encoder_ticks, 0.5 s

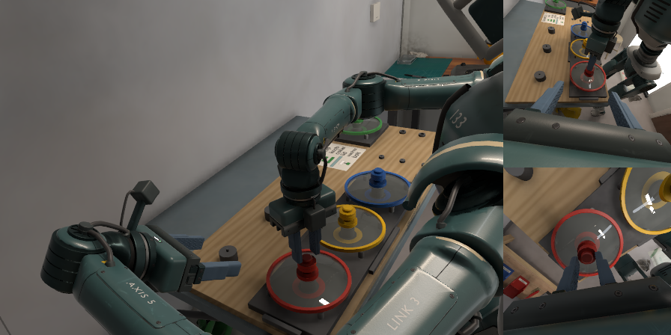R joints 89 -16 -87 81 -91 93 -58, 327 174 971, 0 0 -100, -42 -91 0, 29. L joints 58 79 -49 87 -38 101 -85, 381 351 1076, -18 -82 -54, -98 21 0, 80. Torso joints 395. Base. Camera 17 674 1478, 56 -68 -48, -81 -58 -12
3058,1868,1054,2970,1007,3104,1386,29,2710,2945,1492,3037,1613,3194,1077,80,395,0,0,2048

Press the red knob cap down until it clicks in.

3049,1869,1044,2971,999,3094,1386,29,2709,2945,1492,3037,1612,3193,1076,80,395,0,0,2048
